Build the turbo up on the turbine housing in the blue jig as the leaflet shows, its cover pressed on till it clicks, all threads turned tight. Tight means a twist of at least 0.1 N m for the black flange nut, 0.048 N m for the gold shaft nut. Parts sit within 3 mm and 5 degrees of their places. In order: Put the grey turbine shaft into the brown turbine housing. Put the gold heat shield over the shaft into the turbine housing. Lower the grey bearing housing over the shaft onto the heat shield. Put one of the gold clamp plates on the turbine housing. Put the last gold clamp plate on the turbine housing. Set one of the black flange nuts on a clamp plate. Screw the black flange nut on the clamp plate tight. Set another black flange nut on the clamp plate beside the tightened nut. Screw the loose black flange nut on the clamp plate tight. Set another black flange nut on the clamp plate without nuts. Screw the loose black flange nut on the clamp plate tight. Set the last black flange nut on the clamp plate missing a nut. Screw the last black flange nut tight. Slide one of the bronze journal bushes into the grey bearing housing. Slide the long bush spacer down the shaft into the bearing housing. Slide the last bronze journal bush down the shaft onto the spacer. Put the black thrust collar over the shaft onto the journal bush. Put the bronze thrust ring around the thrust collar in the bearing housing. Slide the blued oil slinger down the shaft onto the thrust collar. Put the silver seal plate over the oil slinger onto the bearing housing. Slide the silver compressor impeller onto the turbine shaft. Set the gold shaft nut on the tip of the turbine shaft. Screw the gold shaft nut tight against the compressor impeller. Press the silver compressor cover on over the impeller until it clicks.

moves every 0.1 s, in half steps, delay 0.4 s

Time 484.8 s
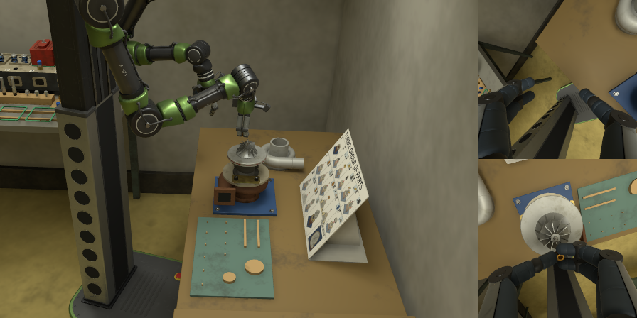C532 R518731661498599488483488402000t500492629i512507630m488507630e438694619 L481731718492590543560539430070t500544646i512457646m488457646e392681732

R501512499
R499508499
hold
hold
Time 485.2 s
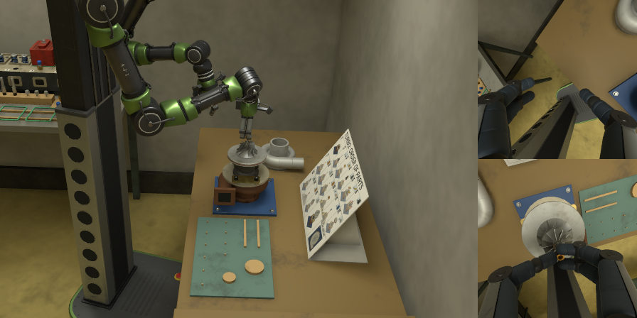C532 R521734661498599488484488402000t500492629i512507630m488507630e440694620 L481731718492590543560539430070t500544646i512457646m488457646e392681732

hold
hold
hold
R497498500
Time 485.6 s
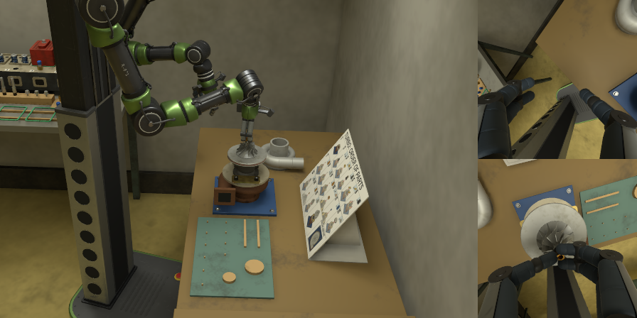C532 R521735661498599488484488402000t500492629i512507630m488507630e441694619 L481731718492590543560539430070t500544646i512457646m488457646e392681732

hold
hold
Rt500501499i500499499m500499499
Rt500495500i500505500m500505500
Rt500488500i500512500m500512500
Rt500487501i500513500m500513500
Ri500511500
Ri500505500
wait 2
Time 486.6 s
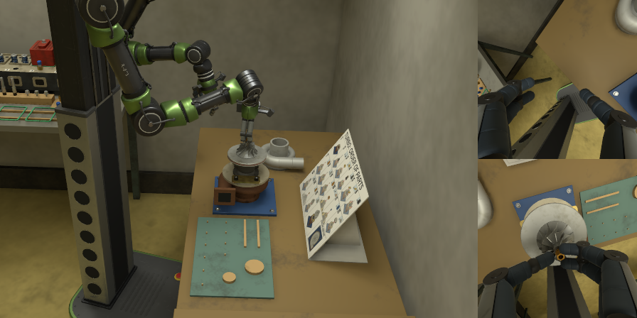C532 R521735661498599488484488402011t500485629i512514630m488514630e440694619 L481731718492590543560539430070t500544646i512457646m488457646e392681732

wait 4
R486498494501500499500
R467496482504500499500
R464496470507500499500
R482496463
R502498470
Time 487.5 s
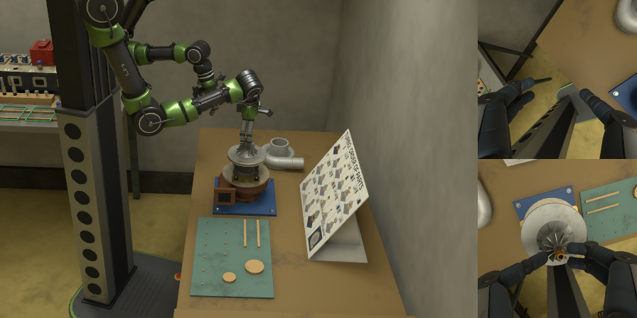C532 R521735661498599488484488402025t500478630i512521630m488521630e440694619 L481731718492590543560539430070t500544646i512457646m488457646e392681732

R510498485
R513500499
R515500505
R518500502
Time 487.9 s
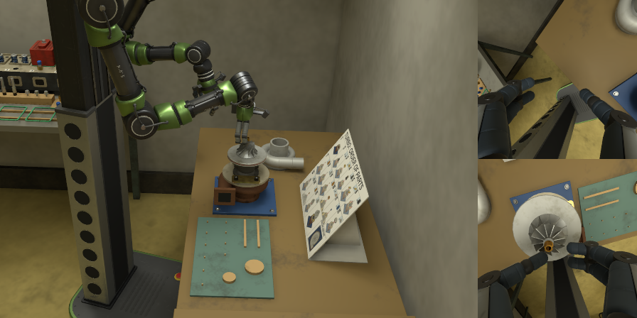C532 R517735657499600491484491402025t500478630i512521630m488521630e435695617 L481731718492590543560539430070t500544646i512457646m488457646e392681732

R519498496
R516498491
R513500485t500502499
R516502485t500504498
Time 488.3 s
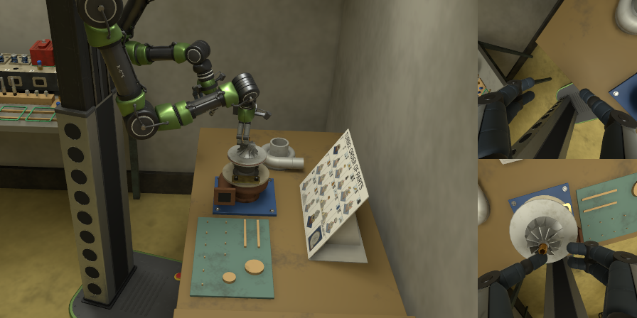C532 R519735655498600491484491402026t500478630i512521630m488521630e437695617 L481731718492590543560539430070t500544646i512457646m488457646e392681732

R527500488t500505498
R518500508t500506497
R493500539t500506498
R460500540t500501500
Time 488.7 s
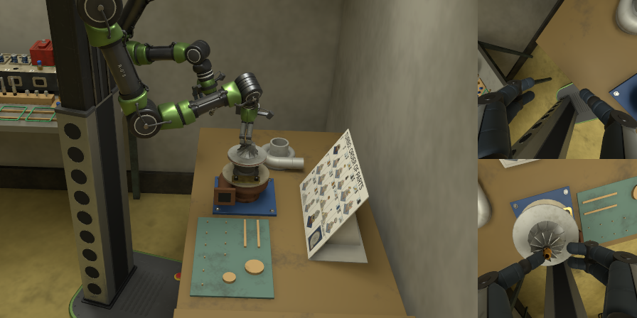C532 R521735655499600491484491402029t500474631i512521630m488521630e439695617 L480731719492590543560539430070t500544646i512457646m488457646e392681732

R439498508t500499501
R447498475t500498501
R480498467 L496498498
R509498478
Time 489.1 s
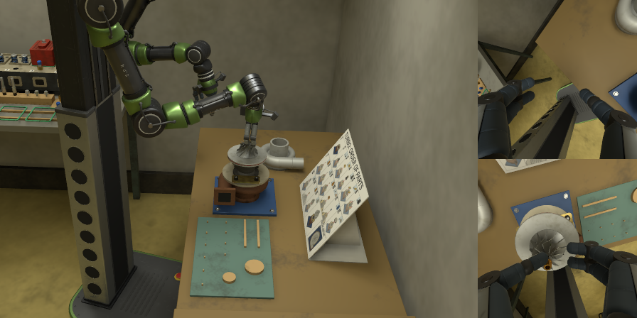C532 R524735656498600491484491402024t500479628i512521630m488521630e441694618 L481731718492590543560539430070t500544646i512457646m488457646e393681732

R517500492
R515500502
R514500506
R517498503
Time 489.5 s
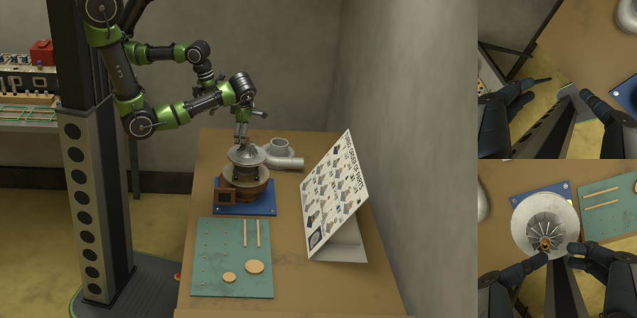C532 R516735656499600491483491402025t500479629i512521630m488521630e434696616 L480731718492590543560539430070t500544646i512457646m488457646e392681732

R520498498
R520498492
R517500486t500500501
R522500485t500502500
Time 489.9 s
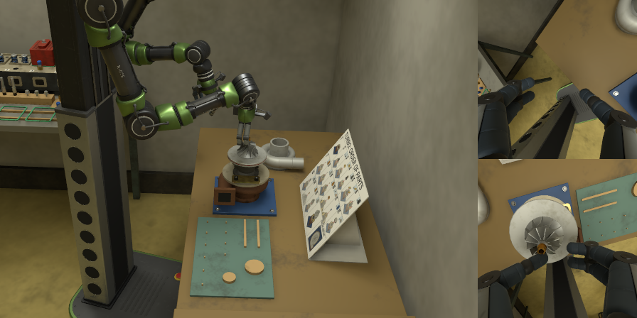C532 R519735655498600491484491402025t500479629i512521630m488521630e436695617 L481731718492590543560539430070t500544646i512457646m488457646e392681733

R529502487t500504499
R521500505t500505498
R493500537t500505498
R460498540t500501499
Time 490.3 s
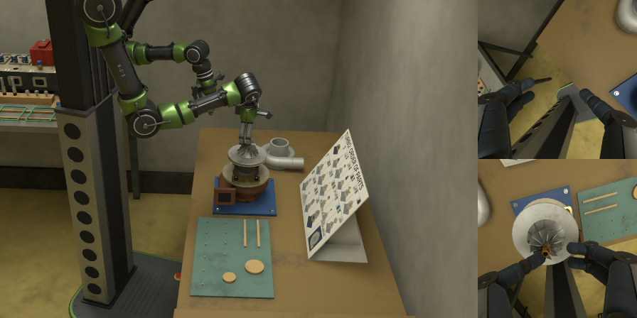C532 R521735656499600491484491402029t500474631i512521630m488521630e438695617 L480731719492590543560539430070t500544646i512457646m488457646e392681733

R437498509
R447498475
R481500465
R509500478
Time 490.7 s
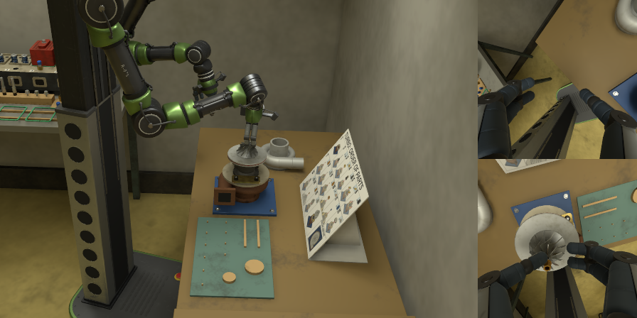C532 R524735656498600491484491402025t500478630i512521630m488521630e441694618 L481731718492590543560539430070t500544646i512457646m488457646e393681733

R519500494
R515500505
R514500506
R517498503
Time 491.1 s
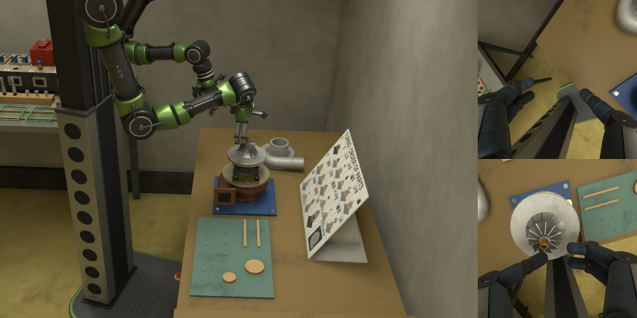C532 R516735656499600491483491402025t500478629i512521630m488521630e434696616 L480731718492590543560539430070t500544646i512457646m488457646e392681733

R519498496t500499501
R519498491
R517500486
R522500485
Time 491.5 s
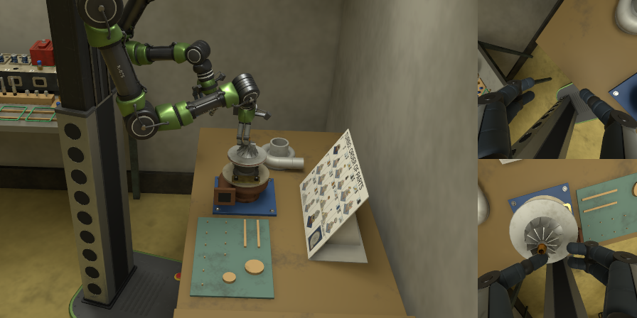C532 R519735655498600491484491402025t500479629i512521630m488521630e436695617 L481731718492590543560539430070t500544646i512457646m488457646e392681733

R530500488t500504498
R521500505t500506498
R493500537t500506498
R460500540t500502499
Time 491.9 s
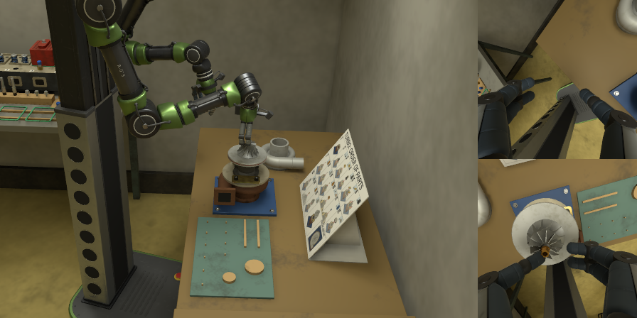C532 R521735656499600491484491402030t500474631i512521630m488521630e438695617 L480731719492590543560539430070t500544646i512457646m488457646e392681733

R437498509t500499500
R447498475
R481498465
R511498476
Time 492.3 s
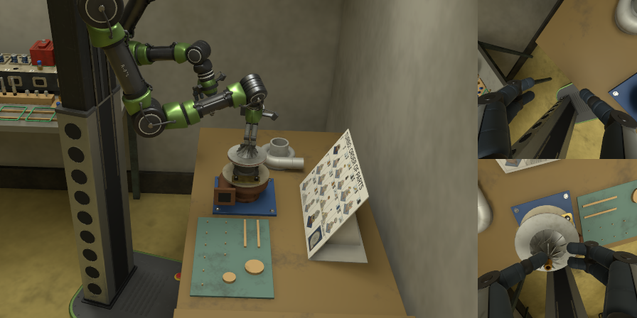C532 R524735656498600491484491402025t500479629i512521630m488521630e441694618 L481731718492590543560539430070t500544646i512457646m488457646e393681733

R519500494
R515500505
R514500506
R515498502
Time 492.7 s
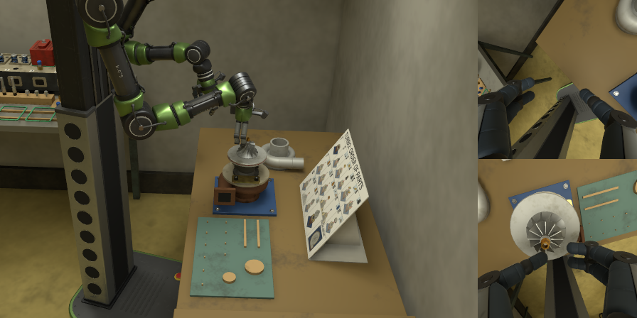C532 R516735656499600491483491402026t500478629i512521630m488521630e434696616 L480731718492590543560539430070t500544646i512457646m488457646e392681733

R519498496
R517500492
R515500486t500502500
R518500484
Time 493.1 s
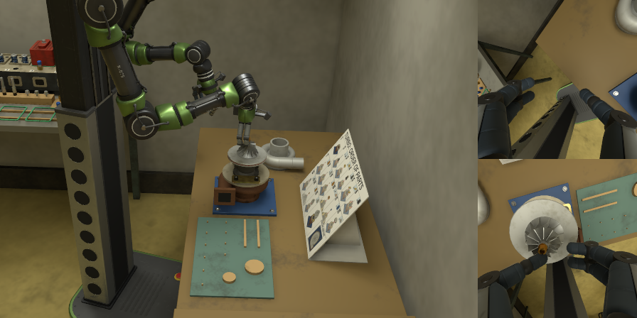C532 R519735655498600491484491402026t500478629i512521630m488521630e437695617 L481731718492590543560539430070t500544646i512457646m488457646e392681733

R526500487t500505499
R520500504t500506498
R495500530t500506498
R477498540t500501499
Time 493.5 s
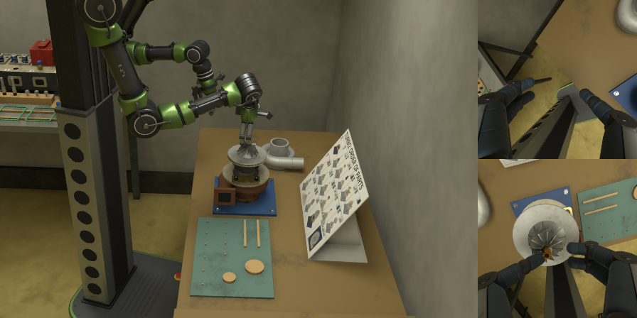C532 R521735656499600491484491402029t500474630i512521630m488521630e439695617 L480731718492590543560539430070t500544646i512457646m488457646e392681733

R478498532t500499500
hold
hold
hold
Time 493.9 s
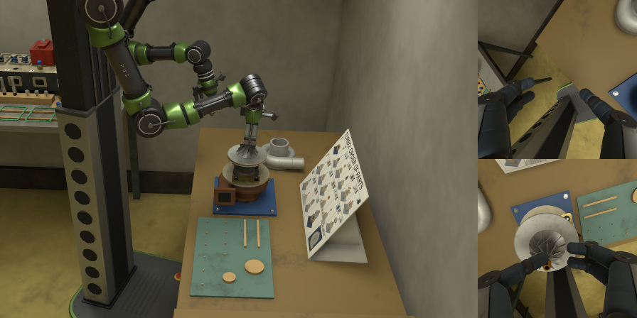C532 R524735656498600491484491402024t500479629i512521630m488521630e441694618 L481731718492590543560539430070t500544646i512457646m488457646e393681733

hold
hold
R475498491
R458498484
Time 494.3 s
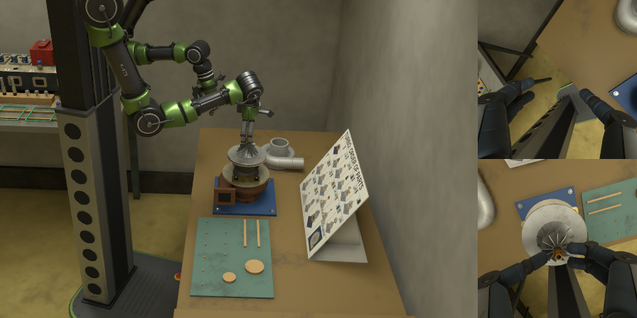C532 R522735660499600491484491402025t500479629i512521630m488521630e440694619 L480731718492590543560539430070t500544646i512457646m488457646e392681733

R467500473
R494498467
R511498476
R512500492
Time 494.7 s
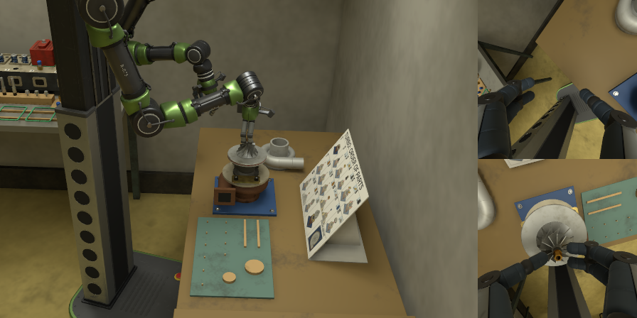C532 R521735660499600491484491402025t500479629i512521630m488521630e439694618 L481731718492590543560539430070t500544646i512457646m488457646e392681733

R514500503
R517500503
R520498501t500499501
R521498494
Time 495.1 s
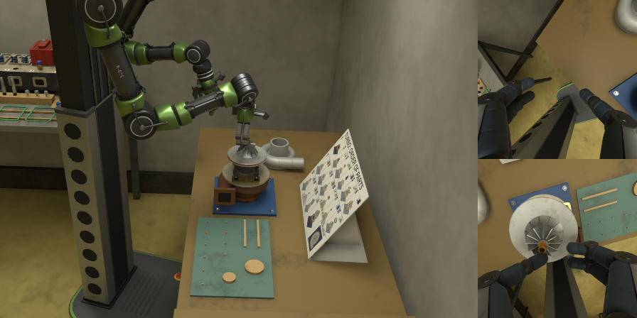C532 R518735655499600491483491402025t500478629i512521630m488521630e436695616 L480731718492590543560539430070t500544646i512457646m488457646e392681733

R519500488
R518500484
R522500485t500504498
R524500494t500506498
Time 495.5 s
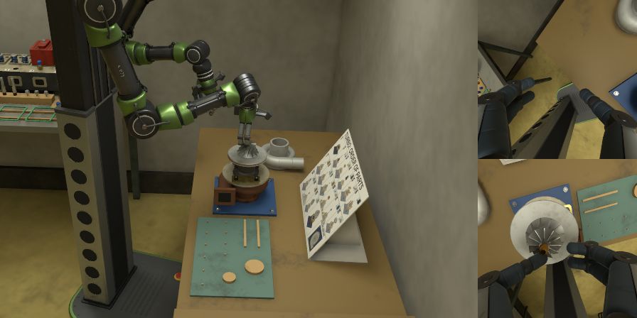C532 R520735656498600491484491402026t500477630i512521630m488521630e438695617 L480731718492590543560539430070t500544646i512457646m488457646e392681733

R505500523t500506498
R476498547t500502499
R448498529
R437498491t500499500
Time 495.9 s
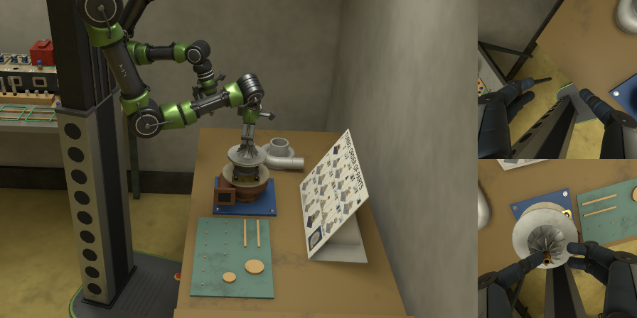C532 R523735654499600491484491402030t500474631i512521630m488521630e440694617 L481731718492590543560539430070t500544646i512457646m488457646e392681733

R463500466
R497500467
R516500485
R517500501
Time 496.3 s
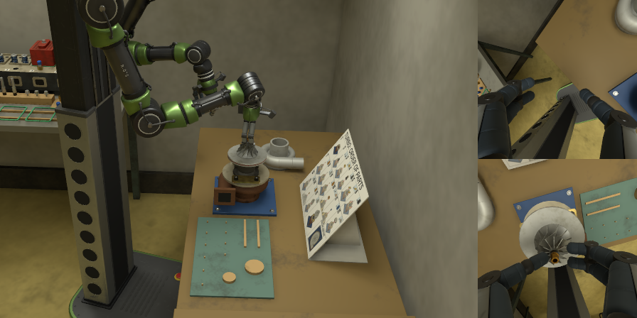C532 R521735659499600491484491402025t500479629i512521630m488521630e439694618 L481731718492590543560539430070t500544646i512457646m488457646e392681733

R514500506
R517498506t500499501
R520498501
R523498495
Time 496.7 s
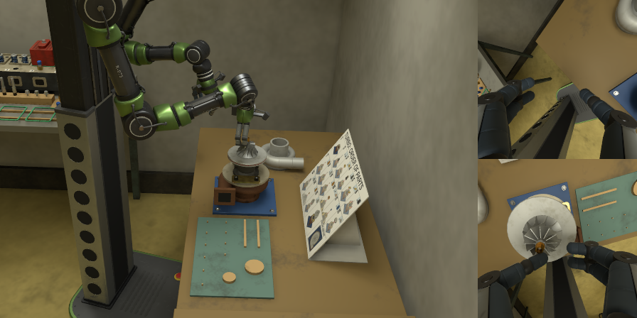C532 R518735655499600491484491402025t500478629i512521630m488521630e435695616 L480731718492590543560539430070t500544646i512457646m488457646e392681733

R523498490
R524498488t500497501
R536500489
R545500496
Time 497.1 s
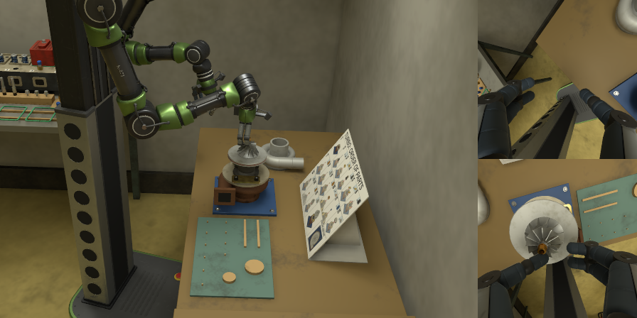C532 R519735656498600491484491402024t500480629i512521630m488521630e437695617 L480731718492590543560539430070t500544646i512457646m488457646e392681733

R533500521
R516500540
R489498524t500497502
R457504489t500500501
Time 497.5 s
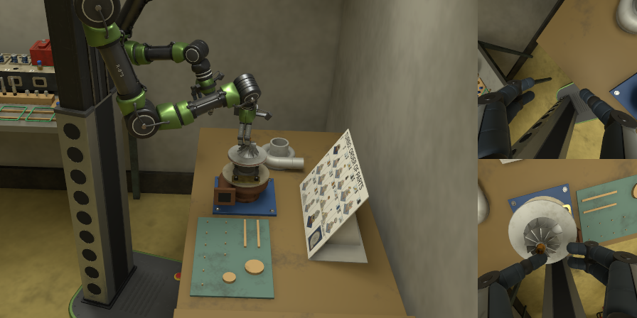C532 R519735655498600491485491401026t500477629i512521630m488521630e438695617 L479731718493590543560539430070t500544646i512457646m488457646e392681733

R464500468t500501500
R488496470
R506494486
R511498500t500502499
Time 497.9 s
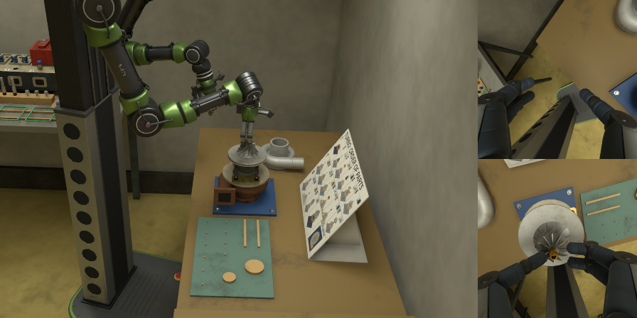C532 R521735659499600491485491402027t500476630i512521630m488521630e440694618 L481731718492590543560539430070t500544646i512457646m488457646e393681732

R517500506
R520502506
R520500501
R520498492t500500499
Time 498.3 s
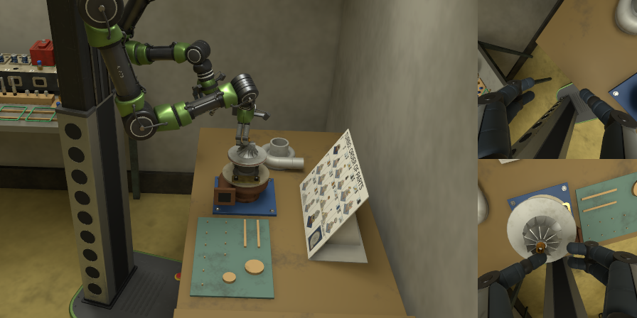C532 R518735655499600491484491402027t500477630i512521630m488521630e436695616 L480731718492590543560539430070t500544646i512457646m488457646e392681733

R517498486
R513500482
R519500485t500505498
R524500494t500506498
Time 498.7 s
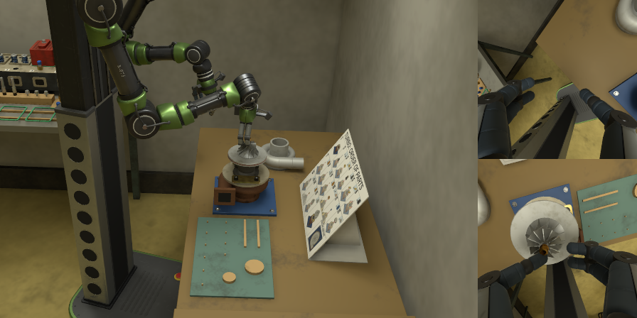C532 R520735656498600491484491402026t500477630i512521630m488521630e438695617 L480731718492590543560539430070t500544646i512457646m488457646e392681733

R506500521t500506498
R477500546t500502500
R447498528t500499501
R437498491
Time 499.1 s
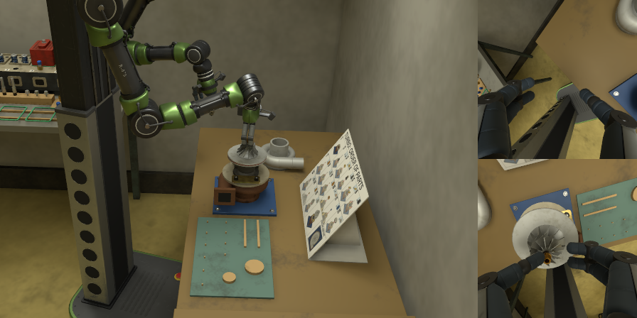C532 R523735655499600491484491402029t500475630i512521630m488521630e440694617 L481731718492590543560539430070t500544646i512457646m488457646e392681733

R462500467
R495500469
R516500485t500499500
R518500499
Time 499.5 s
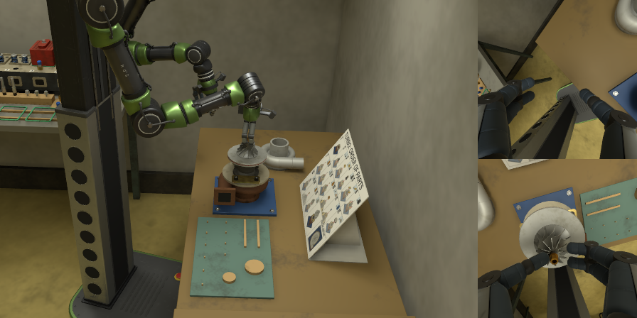C532 R522735659498600491484491402024t500480629i512521630m488521630e439694618 L481731718492590543560539430070t500544646i512457646m488457646e393681733

R515500505
R517498506
R520498501t500499501
R521498497t500498501
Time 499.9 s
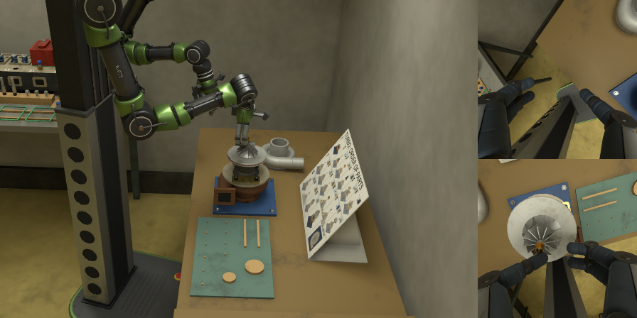C532 R518735655499600491484491402025t500478629i512521630m488521630e435695616 L480731718492590543560539430070t500544646i512457646m488457646e392681733

R522498491
R524498488t500497501
R536500489
R545500496
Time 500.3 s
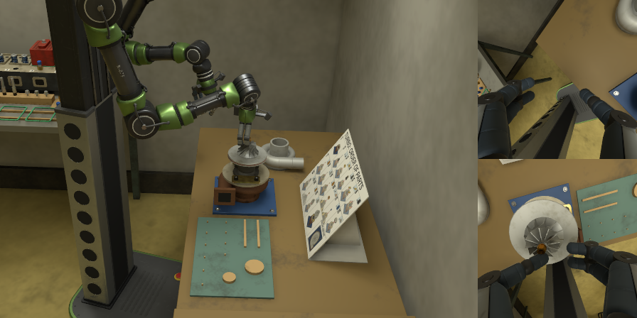C532 R519735655498600491484491402024t500480629i512521630m488521630e437695617 L480731718492590543560539430070t500544646i512457646m488457646e392681733

R533500521t500499501
R514500542
R489498524t500497502
R462502489
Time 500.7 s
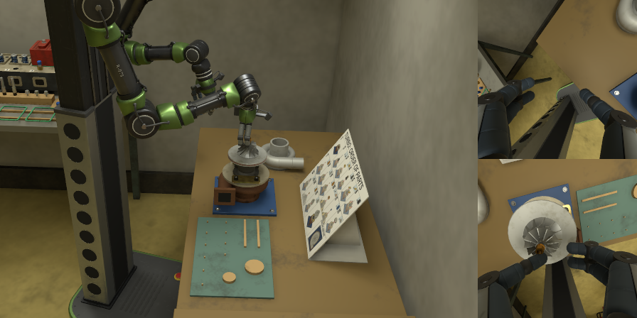C532 R519735655498600492485491401026t500477629i512521630m488521630e438695617 L479731718493590543560539430070t500544646i512457646m488457646e392681733

R467500468t500501500
R490496471
R505496487
R510498499t500501499
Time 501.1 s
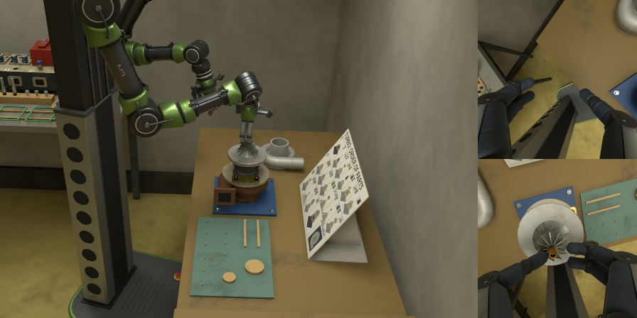C532 R521735659499600491485491402027t500477630i512521630m488521630e439694618 L480731718492590543560539430070t500544646i512457646m488457646e393681732

R515500505t500501499
R520500504t500501499
R521500499
R521500494
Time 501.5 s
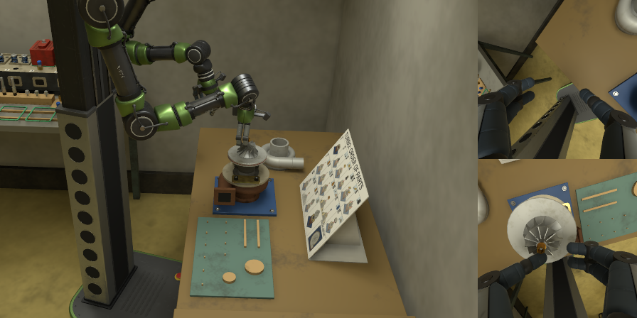C532 R518735655499600491484491402026t500477630i512521630m488521630e436695616 L480731718492590543560539430070t500544646i512457646m488457646e392681733

R516500488
R513500482t500504499
R519500485
R524500494t500506498
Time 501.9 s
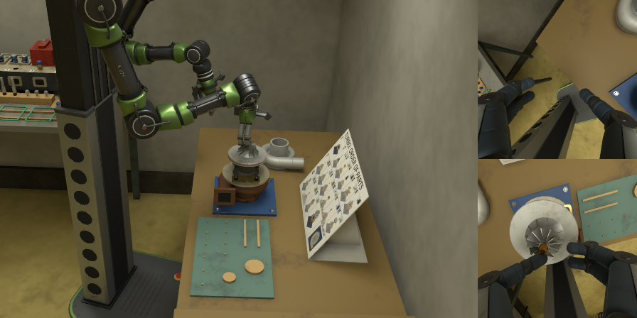C532 R520735656498600491484491402027t500477630i512521630m488521630e437695617 L480731718492590543560539430070t500544646i512457646m488457646e392681733

R508500517
R484498539t500501499
R476498539t500499500
Rt500498501
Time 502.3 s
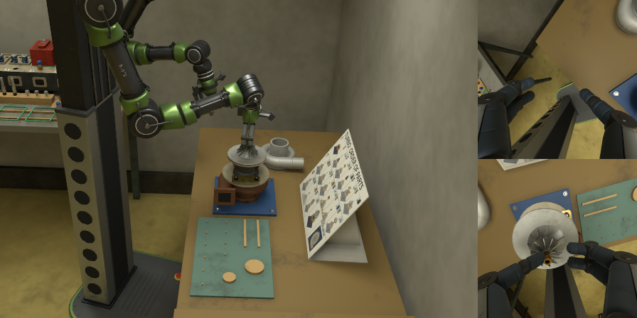C532 R523735654499600491484491402028t500475630i512521630m488521630e440694617 L481731718492590543560539430070t500544646i512457646m488457646e392681733

hold
R497500500
hold
hold
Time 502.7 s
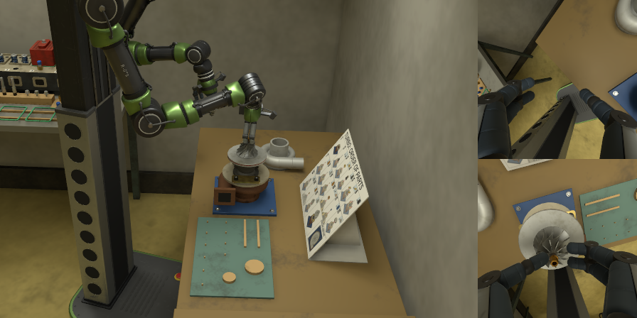C532 R523736659498600491484491402024t500479629i512521630m488521630e441694618 L481731718492590543560539430070t500544646i512457646m488457646e393681733

hold
R473498492
R457498483
R464498470
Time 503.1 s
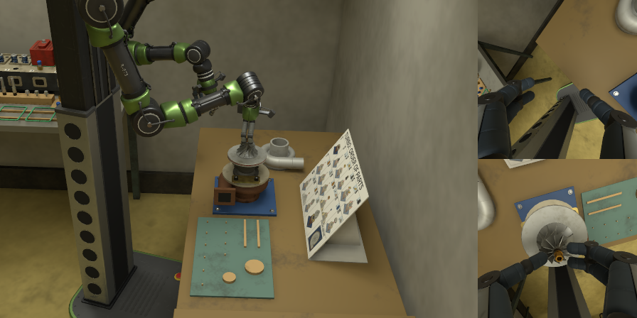C532 R522736660499600491484491402026t500478629i512521630m488521630e440694619 L481731718492590543560539430070t500544646i512457646m488457646e392681733

R491498467
R509498478
R513500493
R514500503
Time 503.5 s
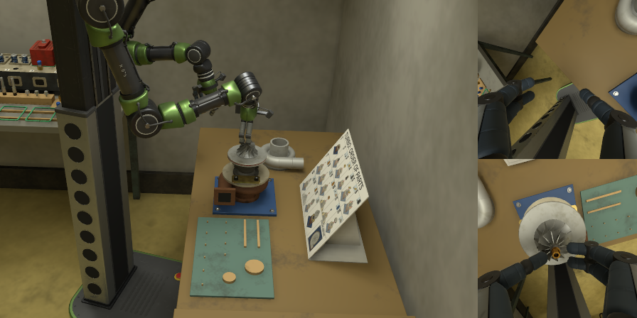C532 R519736659498600491484491402026t500478629i512521630m488521630e437695618 L481731718492590543560539430070t500544646i512457646m488457646e392681733

R515498505
R518498499
R520498492
R519500488
